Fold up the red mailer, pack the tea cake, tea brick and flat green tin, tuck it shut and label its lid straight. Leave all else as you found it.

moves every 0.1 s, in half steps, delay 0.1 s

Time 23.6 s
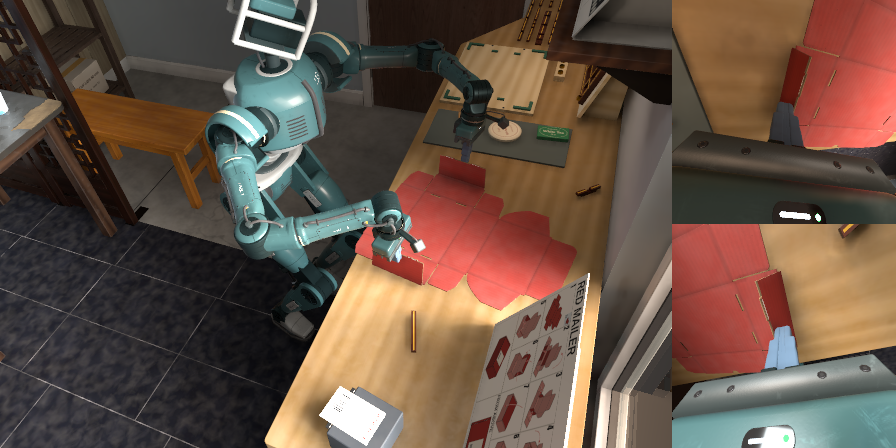C547 R512769470510598516447519417000e432726455 L567768555489598484447480417000e549726633

R478494467494500502500 L524494537504500498500e499486522
R463498442486500507500 L538498560512500491500
R458510436484500509500 L542510564515500489500
R460518438485500511500 L540520560517500489500
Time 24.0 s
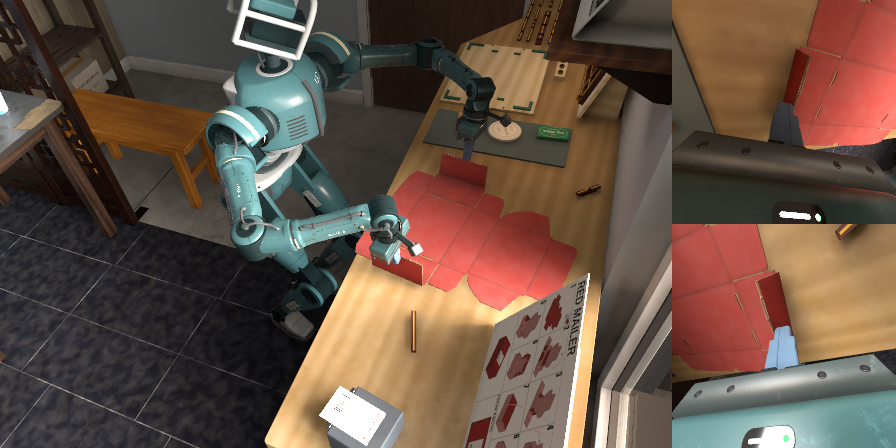C547 R510769465510598516447519417000e430726454 L570768559490598483447480417000e549725637

R469516446485500511500 L535514550515500489500
R496484472484500507500 L525482515513500489500
R534452502484500503500 L514452469509500487500
R578458528484500495500 L507460417503500484500
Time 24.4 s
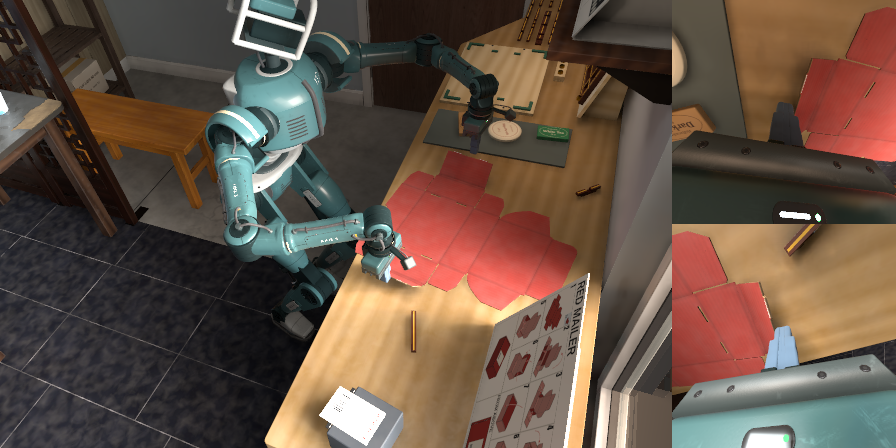C547 R504771455504600505446506416000e427725453 L577769568497600494446494416000e548724639

R608492532485502491500 L516492389497500480500
R621522509487500489500e594498537 L541522385493500482500e498498402
R613540479489500489500e585502541 L565540406493500486500
R575560476493500490500 L551562443495498490500
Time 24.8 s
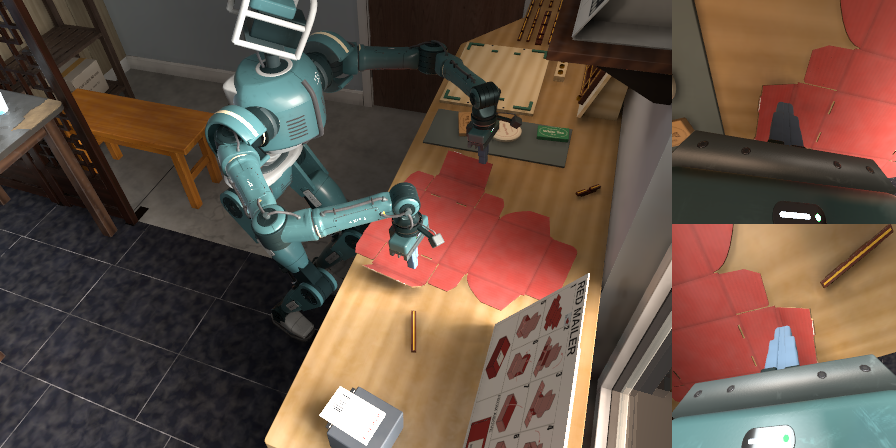C547 R524767459509599495446500416000e445722459 L582766548509599494446500416000e550722621

R535574490 L522574473
R508554498 L506554492498500498500
R502522500
hold
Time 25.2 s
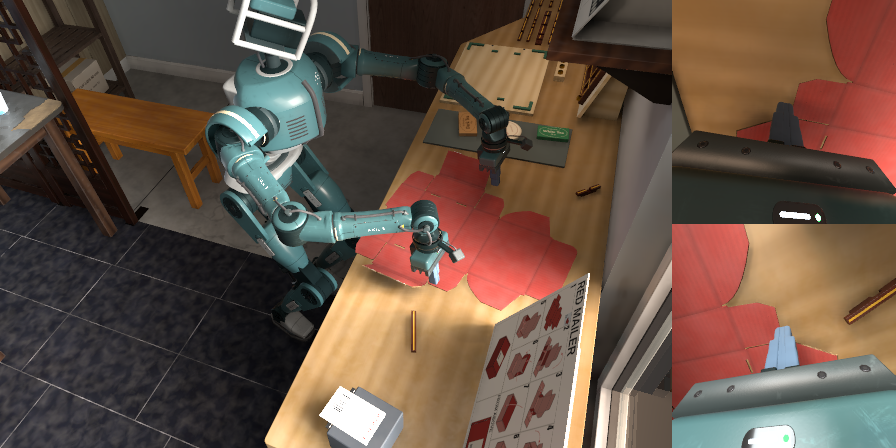C547 R534780456512599492446500416000e452727464 L589778540513599492446500416000e548726612

hold
R496514496 L496516498
R492526494 L494530494
R492532494 L494532496
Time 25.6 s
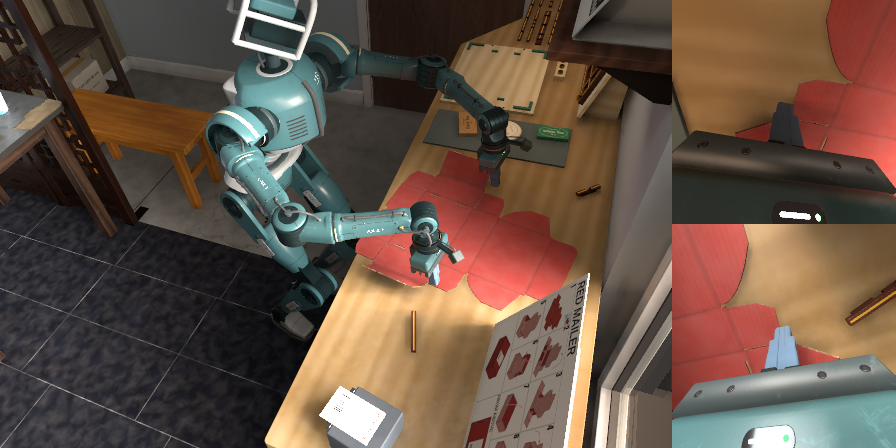C547 R534781456513599492446500416000e452728464 L588779540513599492446500416000e548727612

R496526498 L498524498
R500520500 L500520500
R502514500 L500516498
R502510502 L498508496
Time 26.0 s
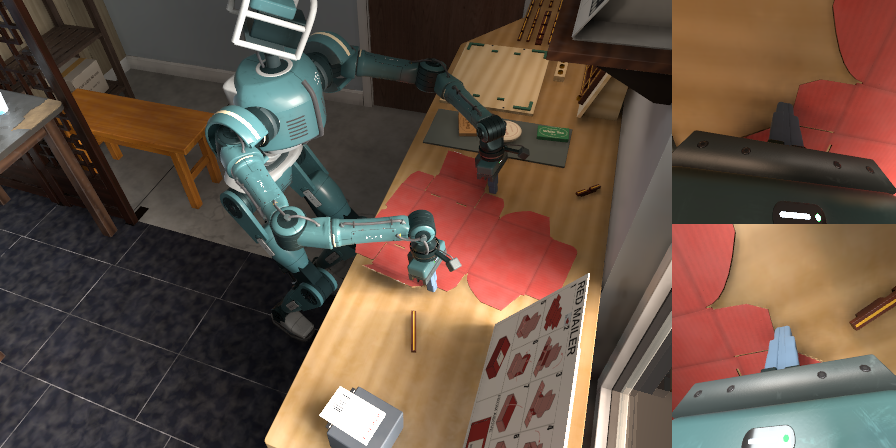C547 R533786456513599492446500416000e451730463 L588785540513599492446500416000e548730612

R502504506 L496506494
R505504510 L493506490
R507502512 L493504488
R507492510 L493494490
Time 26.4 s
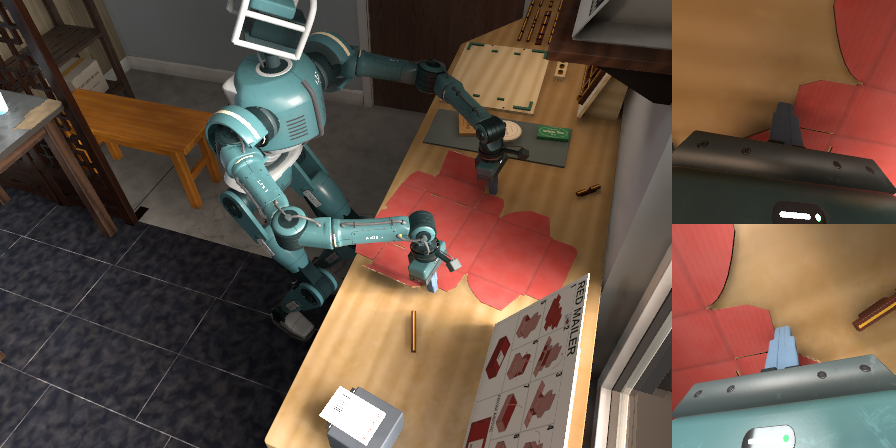C547 R533787456513599491446500416000e451731464 L588785540514599492447501415000e548730611

R504480506 L494482492
R504468508 L493470490
R507464510 L491464488
R511462513 L489464485
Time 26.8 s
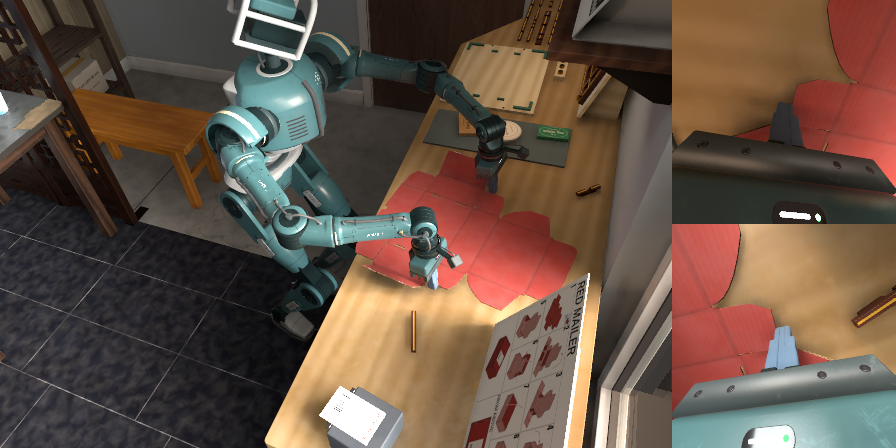C547 R534784457512599491446499416000e452729464 L587783539514599492447501415000e548729611

R513462519 L489464481
R515464525 L485464475e499476484
R518468527 L482468471
R522474533 L478472467
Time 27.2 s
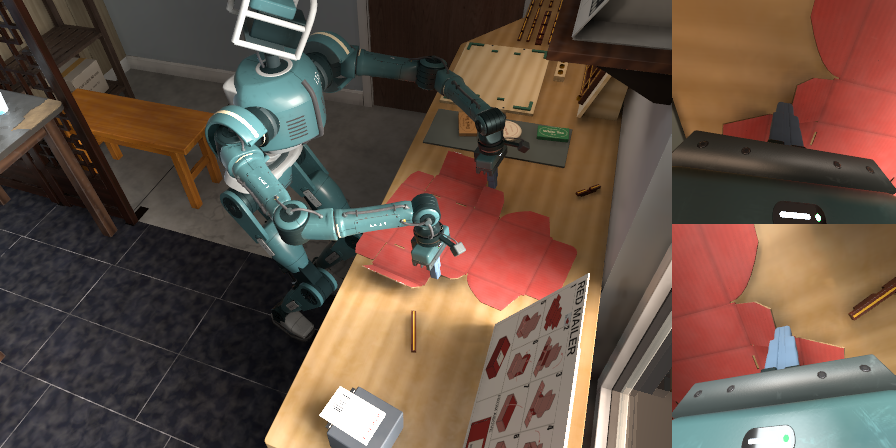C547 R536776459513599491446499416000e454726465 L585775536514599492447501415000e548725609

R524478539e525484515 L476478461
R529486542e523484517 L471486456
R528494540e527494520 L471492456
R529498544e527498522 L469500456
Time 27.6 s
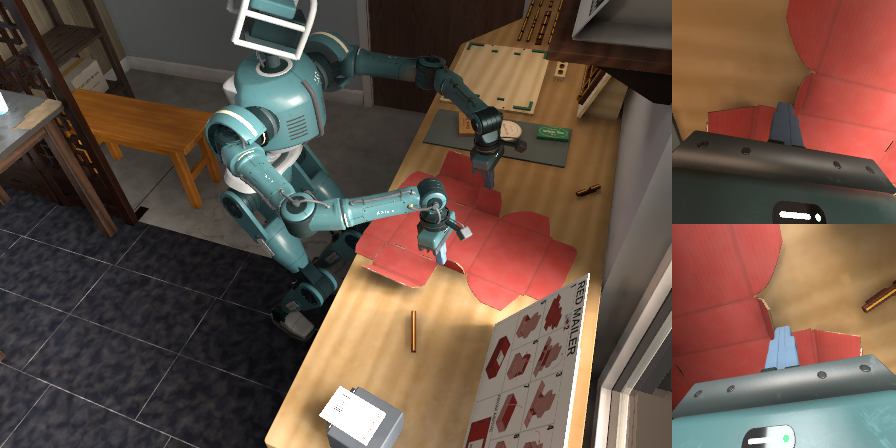C547 R540771467513599491446500416000e458723467 L581770529513599492446500416000e547722603

R531506546 L469506454
R531516544506500496500 L471516456494500502500
R529524542510500493500 L471524458490500507500
R524532537512500491500 L478534463488500509500
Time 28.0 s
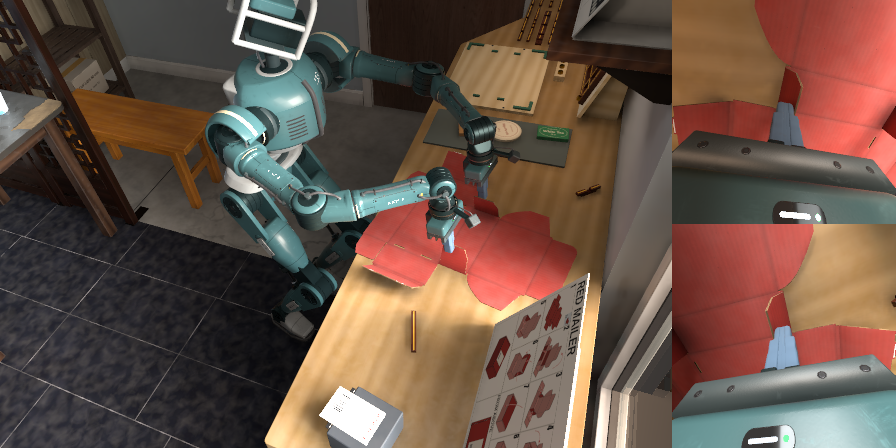C547 R546772476514599493446502416000e464723473 L575771519513599490446499416000e544723595

R520538531512500491500 L480538467486500509500
R513542521512500491500 L487542479486500507500
R509542514512500493500 L491540486488500507500
R504532504510500495500 L496534496492500506500
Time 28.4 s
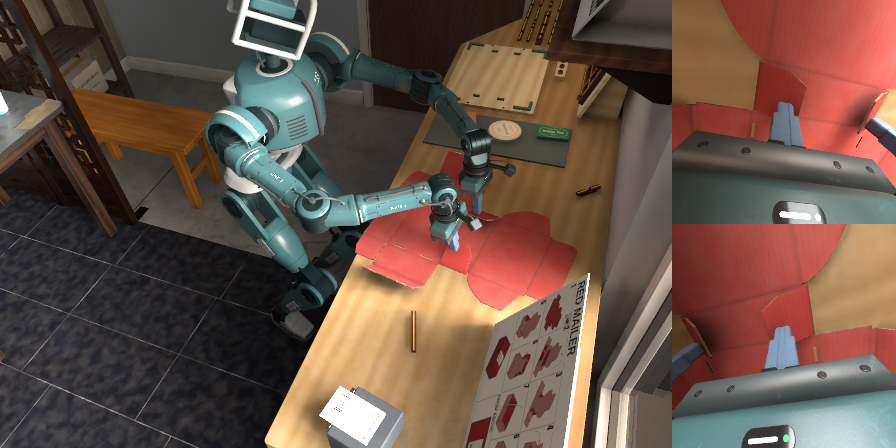C547 R550780483520598501447512416000e465729474 L570778513507598481447488416000e542728594

R500516500506500496500 L500516500494500504500
R498472498502500498500 L502472504
R492428498498500502500 L498428508502500498500
R468406500496500508500 L486406529508500500500e515452519
